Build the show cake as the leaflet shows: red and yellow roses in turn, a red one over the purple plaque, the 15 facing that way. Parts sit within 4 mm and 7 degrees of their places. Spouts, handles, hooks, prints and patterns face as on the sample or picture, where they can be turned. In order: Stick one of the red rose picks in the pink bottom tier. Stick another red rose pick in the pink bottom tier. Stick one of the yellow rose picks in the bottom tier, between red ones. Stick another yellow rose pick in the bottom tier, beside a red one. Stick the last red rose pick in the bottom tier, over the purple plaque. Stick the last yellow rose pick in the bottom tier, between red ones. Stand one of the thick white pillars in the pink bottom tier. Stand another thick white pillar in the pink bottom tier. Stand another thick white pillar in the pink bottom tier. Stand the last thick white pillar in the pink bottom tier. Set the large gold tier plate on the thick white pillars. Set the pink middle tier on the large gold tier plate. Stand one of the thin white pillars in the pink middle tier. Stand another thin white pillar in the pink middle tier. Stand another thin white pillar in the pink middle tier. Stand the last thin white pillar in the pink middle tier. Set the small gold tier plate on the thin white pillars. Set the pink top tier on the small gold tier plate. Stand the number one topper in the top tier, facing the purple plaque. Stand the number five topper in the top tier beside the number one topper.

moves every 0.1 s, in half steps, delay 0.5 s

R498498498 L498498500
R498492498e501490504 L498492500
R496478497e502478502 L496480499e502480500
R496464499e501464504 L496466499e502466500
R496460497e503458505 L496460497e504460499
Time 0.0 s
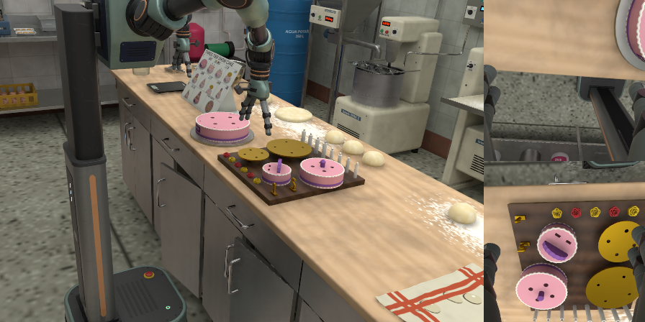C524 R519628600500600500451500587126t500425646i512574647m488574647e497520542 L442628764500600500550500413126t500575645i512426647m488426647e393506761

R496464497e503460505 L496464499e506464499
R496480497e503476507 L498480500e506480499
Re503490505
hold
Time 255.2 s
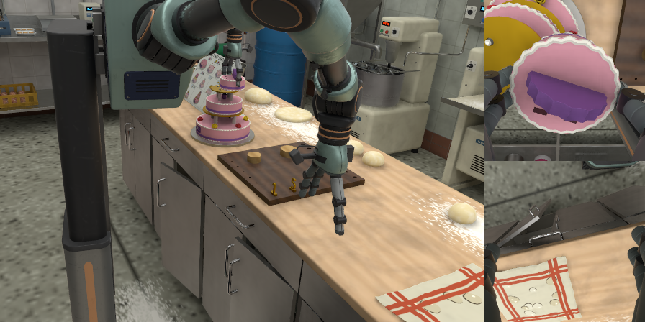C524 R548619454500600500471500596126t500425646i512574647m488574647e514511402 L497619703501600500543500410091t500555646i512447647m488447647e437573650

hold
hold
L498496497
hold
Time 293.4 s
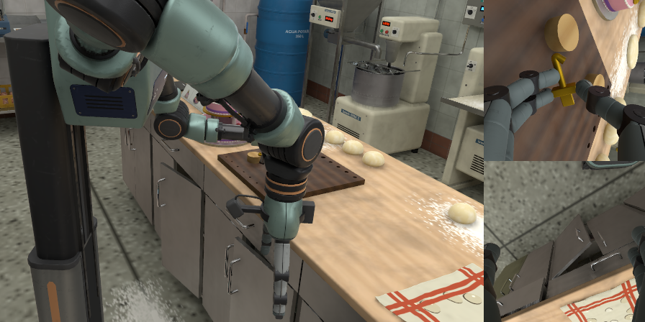C524 R520619399500600500499500600126t500425646i512574647m488574647e473511359 L533664621499557582532422554018t500520645i512487645m488482647e454618569

L498506453542544535500
L498508453540544533500
L497510452542542535500
L498508450543542533500
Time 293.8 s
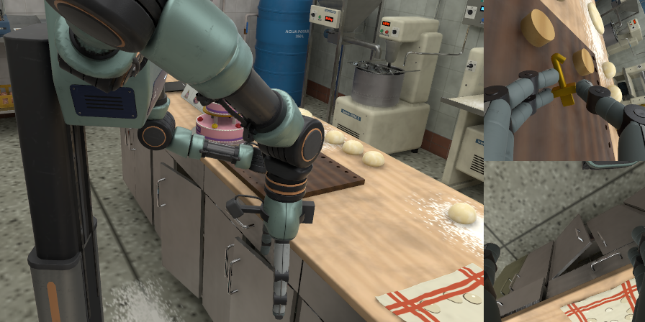C524 R520619399500600500499500600126t500425646i512574647m488574647e473511359 L533664613519534592564425514018t500520645i512487645m488482647e445621557

L497510448544542531500
L496512446546542533500
L495512448545540530500
L495512451542536527500
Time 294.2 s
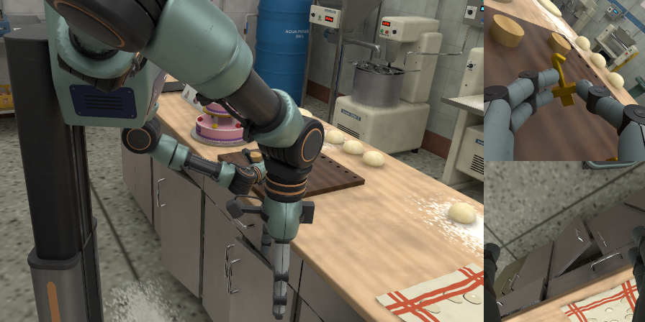C524 R520619399500600500499500600126t500425646i512574647m488574647e473511359 L533666602544514589579447470018t500520645i512487645m488482647e437621549

L496512456539532522500
L496510466531524516500
L497508478520516510500
L499504489511508506500
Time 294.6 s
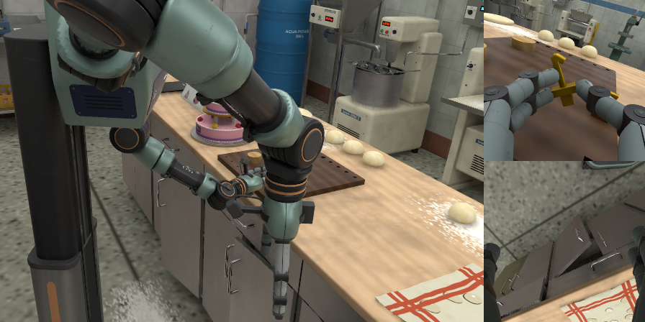C524 R520619399500600500499500600126t500425646i512574647m488574647e473511359 L533668590568501573572483433018t500520645i512487645m488482647e430620547

hold
hold
hold
hold
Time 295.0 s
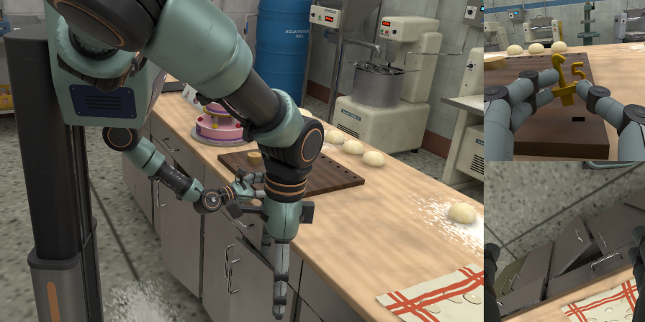C524 R520619399500600500499500600126t500425646i512574647m488574647e473510359 L533671579583496555555516418018t500520645i512487645m488482647e426619547

hold
L496500505
hold
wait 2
L502504501499502502500
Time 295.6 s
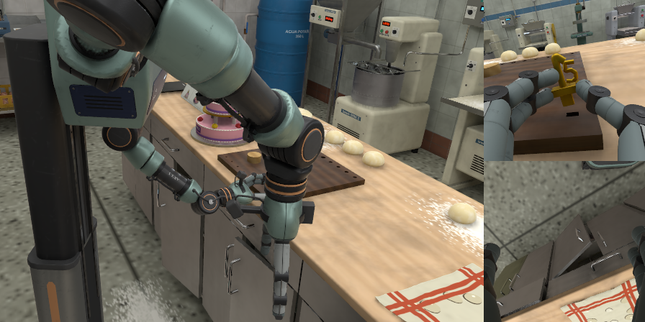C524 R520619399500600500499500600126t500425646i512574647m488574647e473510359 L533671577586496552551522417018t500520645i512487645m488482647e426619547

L503510500
L503512500
L504512498499500502500
L503506500
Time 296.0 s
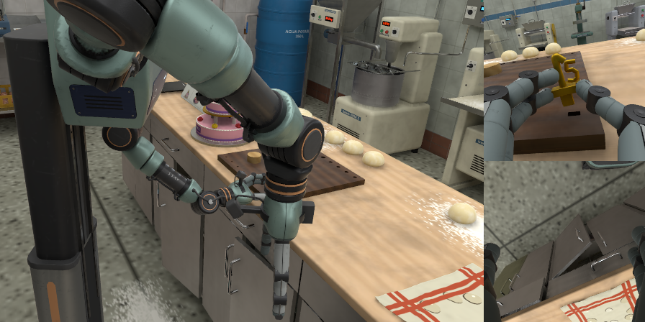C524 R520619399500600500499500600126t500425646i512574647m488574647e473510359 L533671578585496552551522417018t500520645i512487645m488482647e426619547

L499502502
hold
hold
L497502500501500498500
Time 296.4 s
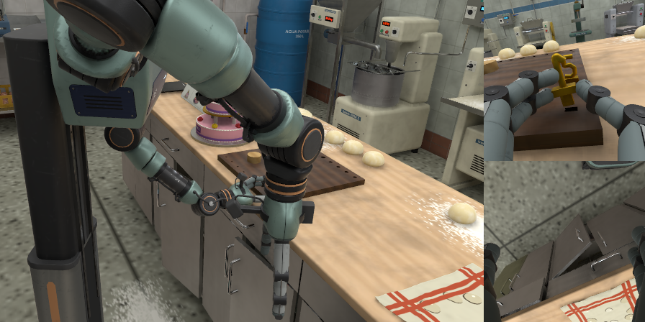C524 R520619399500600500499500600126t500425646i512574647m488574647e473510359 L534674578586497551550522416018t500520645i512487645m488482647e427619548

L497504500
L499504502501500498500
L499506502501500498500
L499506502501500496500
L497506500499500494500
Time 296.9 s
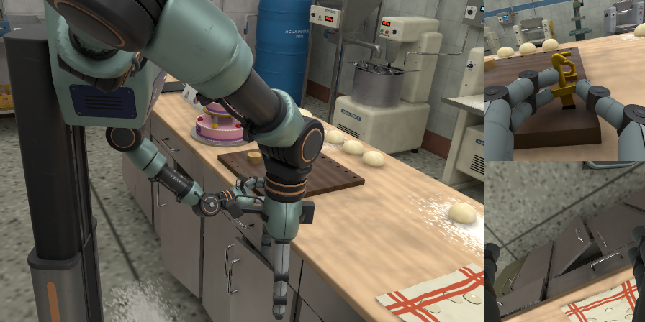C524 R520619399500600500499500600126t500425646i512574647m488574647e473511359 L534674577586498551550522416018t500520645i512487645m488482647e428619547

L497504500
hold
hold
Lt500497499m500504499
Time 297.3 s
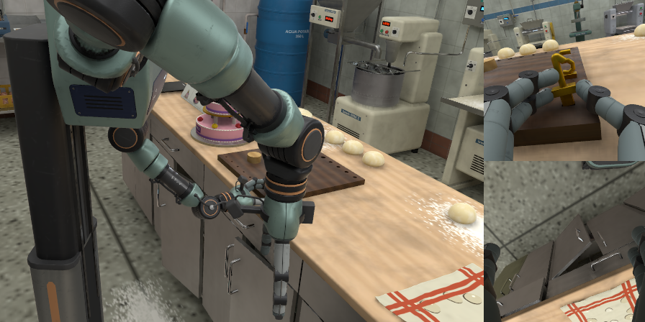C524 R520619399500600500499500600126t500425646i512574647m488574647e473510359 L534676577586496551550522417018t500520645i512487645m488482647e430620547

Lt500499500m500502500
Lt500501500i500499500m500499500
Lt500502500i500498500m500498500
Lt500504500i500496500m500497500
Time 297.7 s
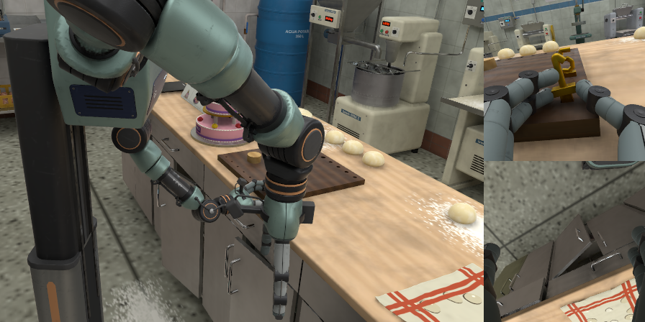C524 R520619399500600500499500600126t500425646i512574647m488574647e473511359 L534677577586494551551521417018t500520645i512487645m488482647e432620547

hold
Lt500501500i500495501m500497500
Li500496501m500499499
Li500496501
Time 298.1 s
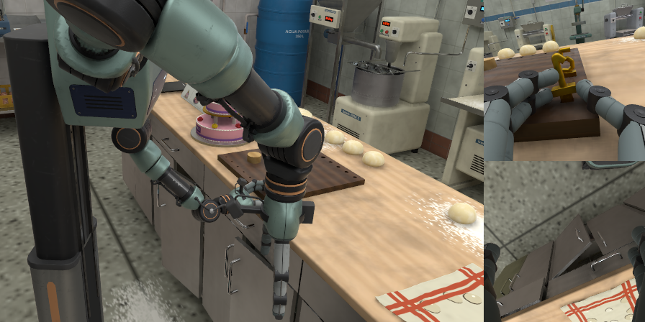C524 R520619399500600500499500600126t500425646i512574647m488574647e473511359 L534677577586494551551521417020t500521646i512486645m488481647e432620547

hold
L497498500
L491496498
L485494496i500499500
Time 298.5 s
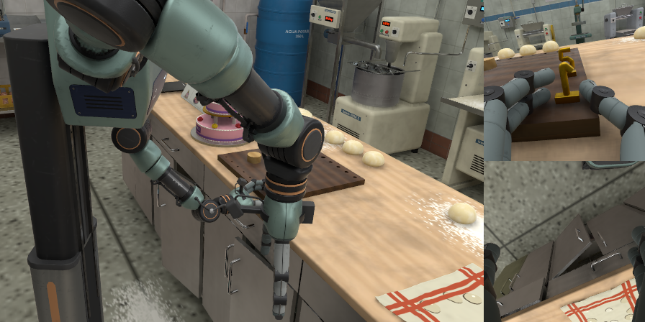C524 R520619399500600500499500600126t500425646i512574647m488574647e473511359 L534677577586494551551521417027t500524646i512482646m488478647e432620547

L480490493
L477486490
L480476493
L485470496
L491478498
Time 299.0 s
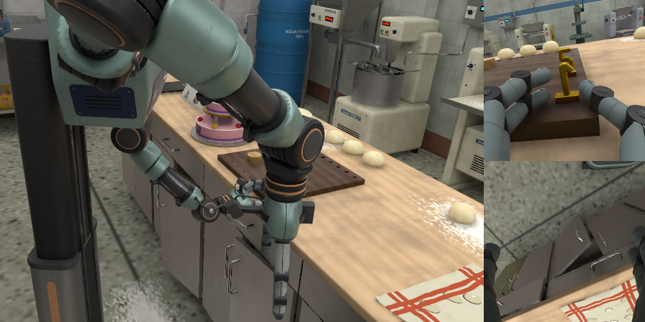C524 R520619399500600500499500600126t500425646i512574647m488574647e473510359 L533676577586494551551521417028t500523646i512479646m488478646e431620547

hold
hold
hold
hold
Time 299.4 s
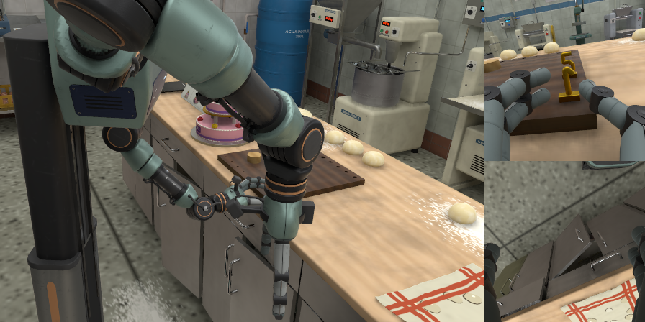C524 R520619399500600500499500600126t500425646i512574647m488574647e473511359 L529673575586494551551521417028t500523646i512478646m488478646e425619546

L496484505495494496500t500494500i500504500m500505500
L497466510488486493500
L499458524477476490500i500504500
L499460540468468486500t500499499i500499500m500501500
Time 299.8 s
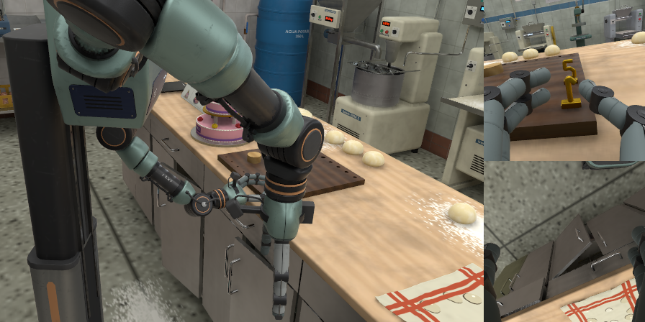C524 R520619399500600500499500600126t500425646i512574647m488574647e473510359 L529671575586494551551521417028t500523646i512478646m488478646e422618545

L497464553461460482500t500495498i500503499m500503499
L495468562456456479500t500499500i500503500m500502500
L496476565454456477500t500497499i500502499m500502499
L496482565453456479500t500493498i500505499m500505499
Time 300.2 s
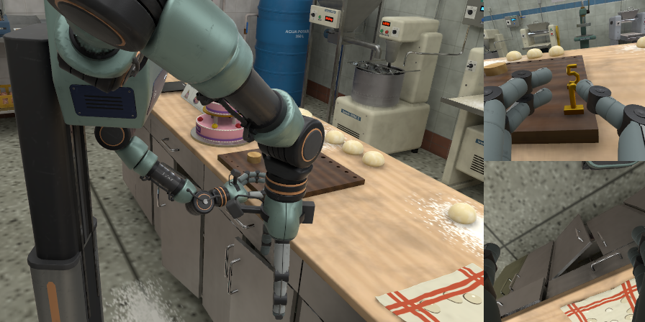C524 R520619399500600500499500600126t500425646i512574647m488574647e473510359 L528666576582495558558513419020t500518646i512481646m488482647e421617543

L496486558451456482500t500501501i500501501m500500501
L499490547449458484500t500499500i500501500m500501500
L503496532448460485500t500505502i500499501m500498501
L505496519446460489500t500503501
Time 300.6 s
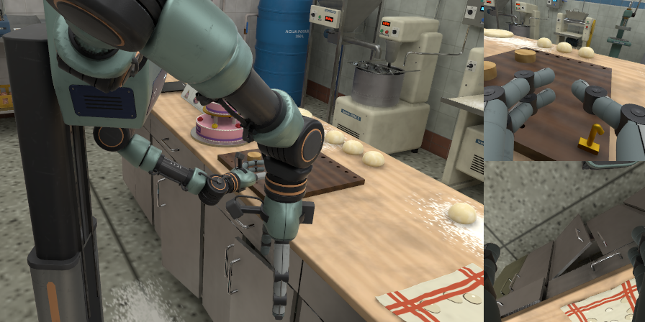C524 R520619399500600500499500600126t500425646i512574647m488574647e473510359 L528660587564504577576487437015t500515645i512483646m488484646e422618542

L508498503444462494500
L513502490441466498500
L515502477439470501500
L516502467438474505500
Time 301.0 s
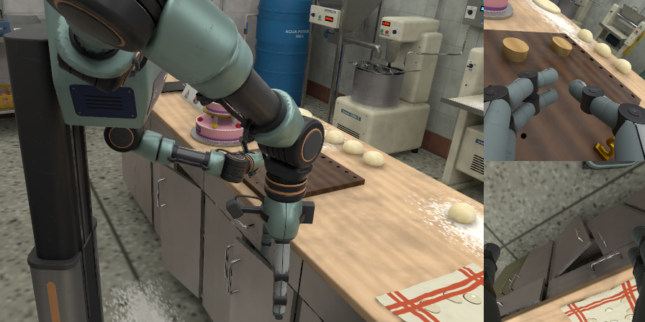C524 R520619399500600500499500600126t500425646i512574647m488574647e473511359 L527657599539527588587458474011t500514645i512485646m488486646e428620547

L517504455434480510500
L519506449433486514500
L519506449435494518500
L518506451436500521500
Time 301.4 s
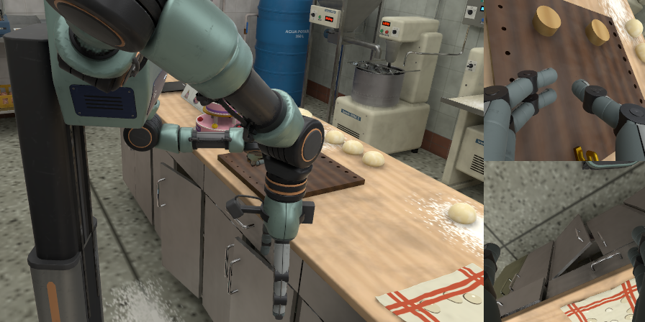C524 R520619399500600500499500600126t500425646i512574647m488574647e473511359 L529658600517561578586452519015t500516646i512485646m488485647e440621555

L516506457441506520500
L512506469450508519500
L507506480462508514500
L505502491475508509500
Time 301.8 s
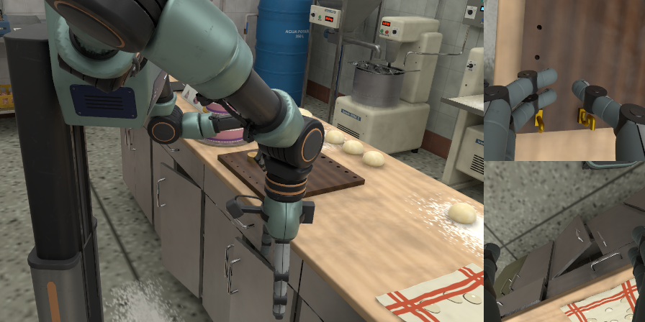C524 R520619399500600500499500600126t500425646i512574647m488574647e473511359 L533659590501591542583475551015t500516646i512485646m488485647e454619568

L500500497486506505500
hold
hold
hold
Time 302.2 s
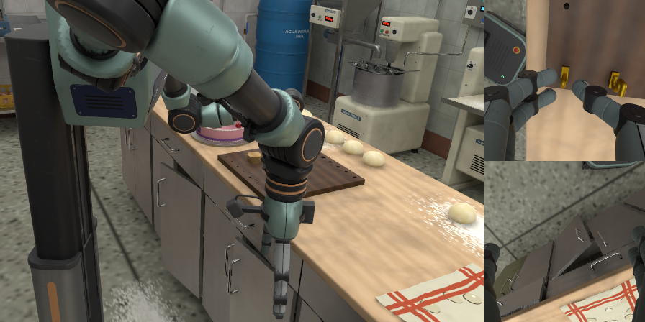C524 R520619399500600500499500600126t500425646i512574647m488574647e473511359 L536661579486599501585511551015t500516646i512485646m488485647e465614578

hold
L498500499
L498502499
hold
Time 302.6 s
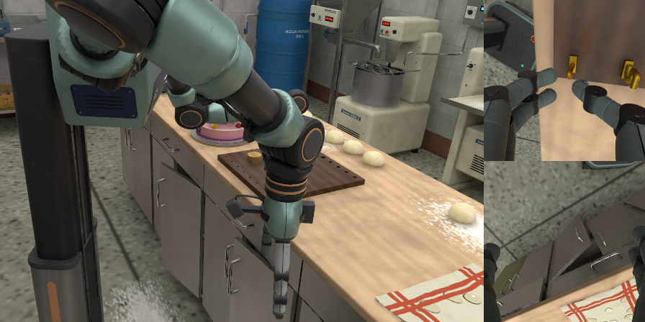C524 R520619399500600500499500600126t500425646i512574647m488574647e473511359 L537661578482598490586521546015t500516646i512485646m488485647e469612580

hold
hold
L497508500
L497520500
L497528500
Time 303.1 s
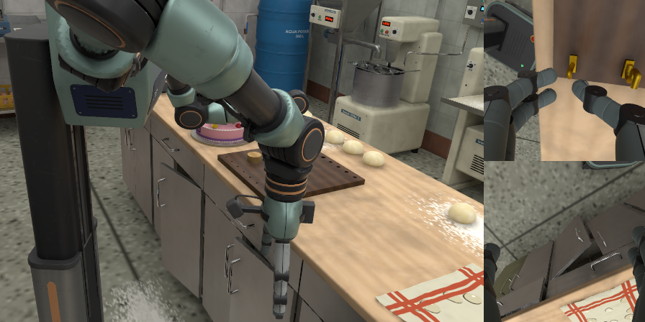C524 R520619399500600500499500600126t500425646i512574647m488574647e473511359 L537662578482598490586520546015t500516646i512485646m488485647e468612580

L497532500500498500500
L497528500
L500520500500500500500
hold
L499500502
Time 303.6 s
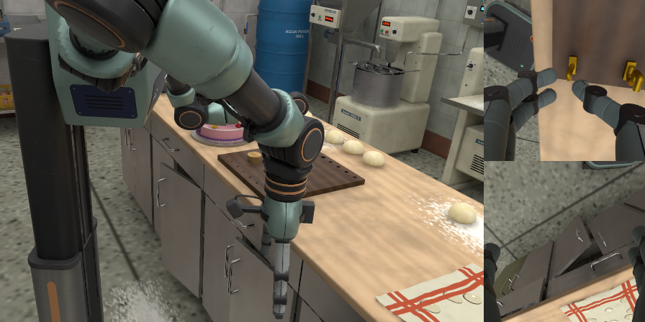C524 R520619399500600500499500600126t500425646i512574647m488574647e473511359 L537664578482598490586521546015t500516646i512485646m488485647e468612579

hold
hold
L497500500
hold
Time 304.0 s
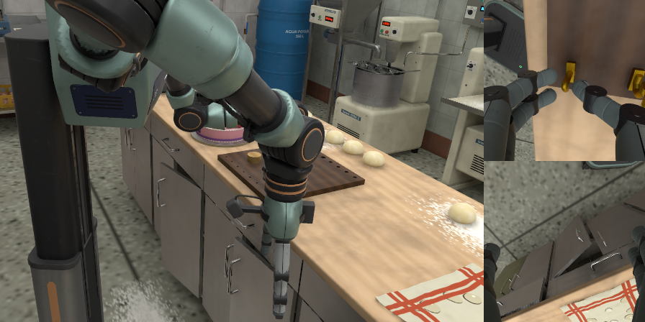C524 R520619399500600500499500600126t500425646i512574647m488574647e473511359 L537670578482598490586521546015t500516646i512485646m488485647e468613577

Lt500495500i500505500m500505500
hold
Lt500495500i500505500m500505500
Lt500495500i500505500m500505500
Lt500495500i500505500m500505500
Lt500495500i500505500m500505500
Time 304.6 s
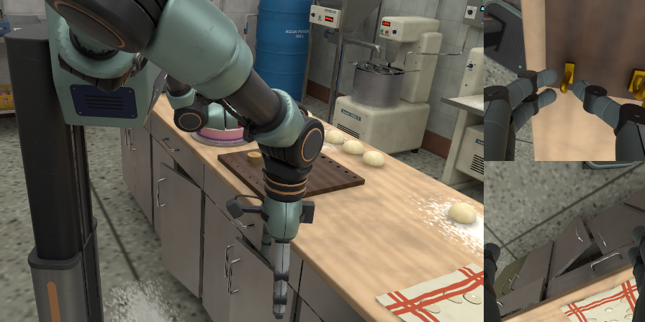C524 R520619399500600500499500600126t500425646i512574647m488574647e473511359 L537670578482598490586521546015t500516646i512485646m488485647e468613577

L497494500t500498499i500501499m500502499
L497488500t500495497i500503498m500504498
L499482502t500491495i500506497m500507496
L499476502t500490495i500507497m500508496
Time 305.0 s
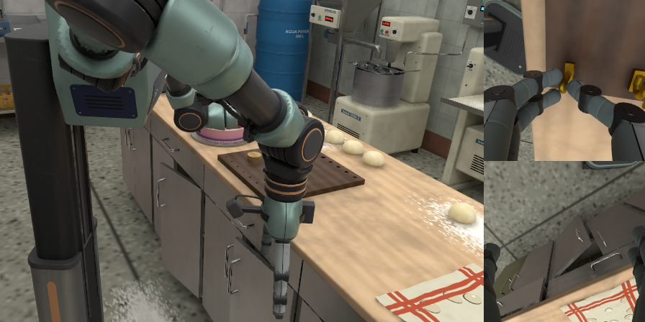C524 R520619399500600500499500600126t500425646i512574647m488574647e473511359 L537670578482598490586521546004t500511646i512490647m488490647e468613577

L497480500i500507497
L497490500
L497496500
hold
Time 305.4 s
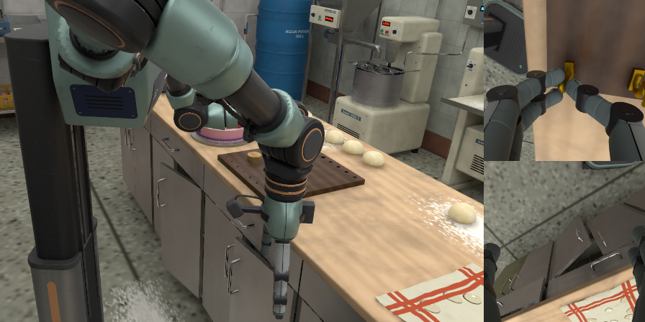C524 R520619399500600500499500600126t500425646i512574647m488574647e473511359 L537669578482598490586521546000t500509646i512492647m488492647e468613577

hold
L500484503500492500500
L506466505500480500500
L514450511500466500500
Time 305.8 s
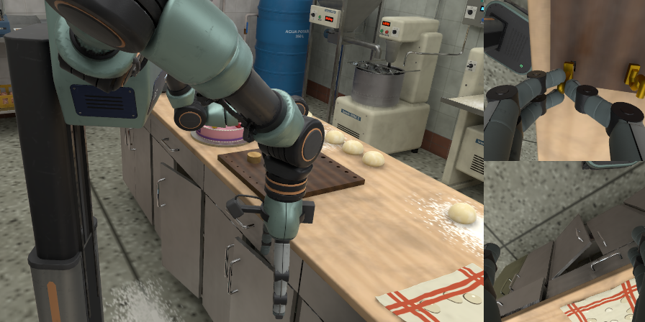C524 R520619399500600500499500600126t500425646i512574647m488574647e473511359 L537666578482598490586521546000t500508645i512493646m488493646e468613578

L522438514500454500500
L531426522500444500500
L539422525499438502500
L544422529499434502500
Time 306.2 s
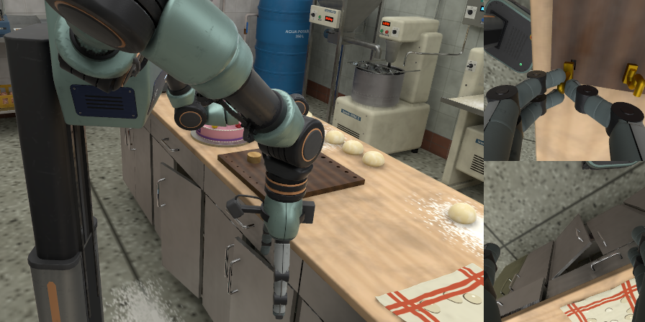C524 R520619399500600500499500600126t500425646i512574647m488574647e473511359 L537663578482598489584521550000t500508645i512493646m488493646e468612579

L544424531498434499500
L546424535498432499500
L548428537500434500500
L548430539500434500500
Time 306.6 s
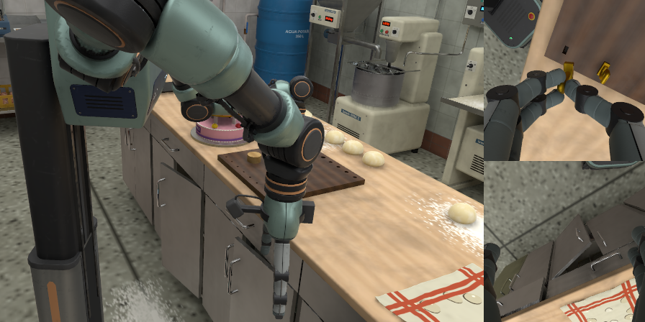C524 R520619399500600500499500600126t500425646i512574647m488574647e473511359 L544649581487598484560521577000t500508645i512493646m488493646e472608585

L547432541498434499500
L547434544498434499500
L546436545500434500500
L545434550500434500500
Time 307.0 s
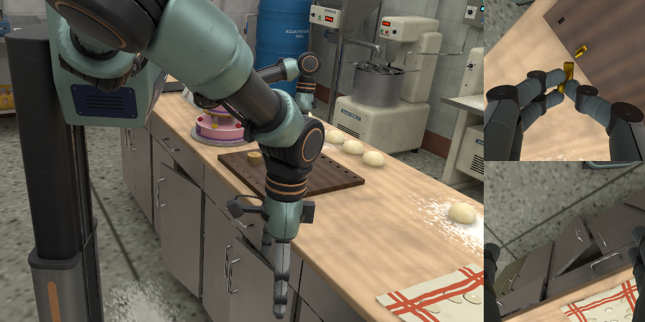C524 R520619399500600500499500600126t500425646i512574647m488574647e473511359 L555633589496598479515521597000t500508645i512493646m488493646e480600593

L543436553500434500500
L542440557500434500500
L540444559501434498500
L538450562500438497500
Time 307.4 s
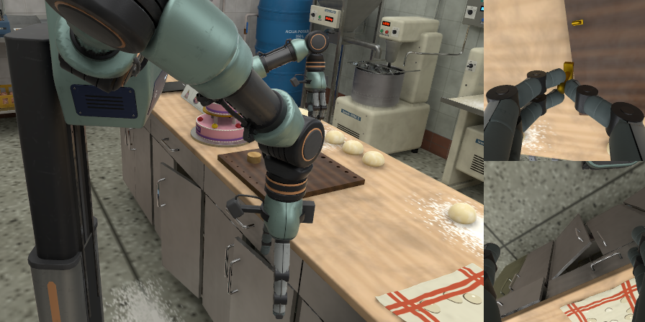C524 R520619399500600500499500600126t500425646i512574647m488574647e473511359 L566619598507598479467522592000t500508645i512493646m488493646e488591596

L534460561500442497500
L527474554501452498500
L519488540500466500500
L510494520500482500500
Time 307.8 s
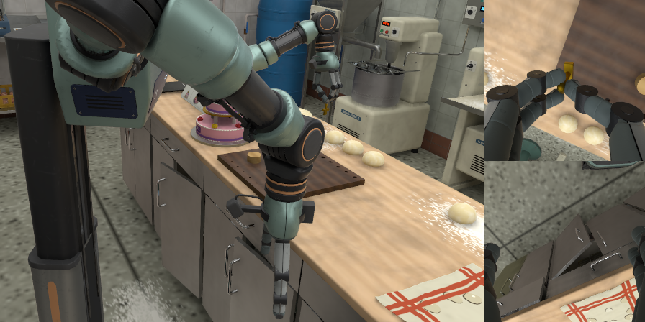C524 R520619399500600500499500600126t500425646i512574647m488574647e473511359 L576605610516598485426522564000t500508645i512493646m488493646e496581597

L501496506
hold
L496498499501500498500
hold
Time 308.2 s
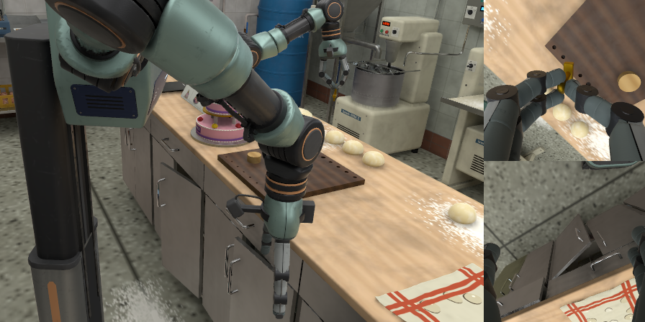C524 R520619399500600500499500600126t500425646i512574647m488574647e473511359 L584598623521597492407522530000t500508645i512493646m488493646e504571597

hold
L497498500
hold
B500502503
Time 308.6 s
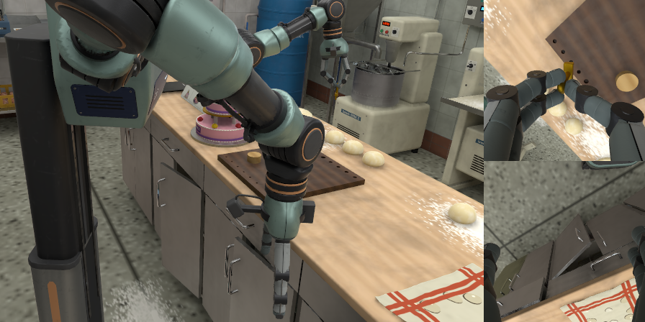C524 R520619399500600500499500600126t500425646i512574647m488574647e473511359 L585598624521597493406522525000t500508645i512493646m488493646e505569596

B498508514
B495518529
B492527543
B489534554
B487539562
B486544569
